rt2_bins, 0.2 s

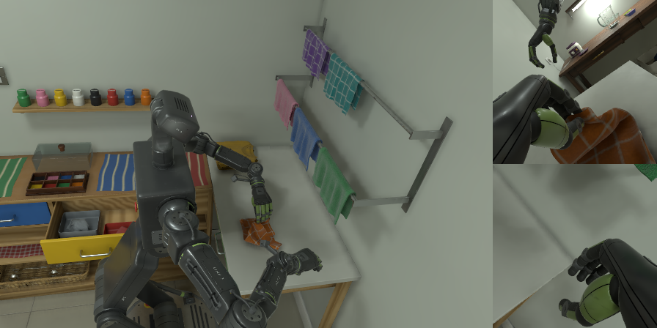R 473 -244 332, 30 11 -95, 88 35 32, 35, tips 15 22 124, 21 71 125, 4 71 125, -13 73 122, -28 75 109. L 417 83 255, -4 -50 -86, 7 86 -51, 0, tips 17 -47 121, 21 -60 126, 4 -55 124, -13 -52 122, -27 -54 109. Base. Camera -48 -923 1383, 28 75 -60, 95 -28 10

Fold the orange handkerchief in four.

0 128 128 128 128 128 128 162 128 128 128 128 128 128 128 128 128 128 128 128 128 128 128 125 110 131 144 127 128 254 128 128 128 128 128 128 128 128 128 128 128 128 128 128 128 128 128 128
